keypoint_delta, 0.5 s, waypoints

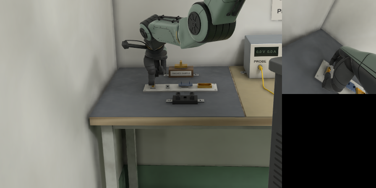R 23 458 1441, 0 100 0, 12 0 99, 18, tips 22 31 129, 23 82 131, 8 52 90, -13 48 80. Camera 1300, -2 33 95, 100 5 0

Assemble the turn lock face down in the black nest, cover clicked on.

R500507501501500504500500495t500500500i500500500m500500500r500500500
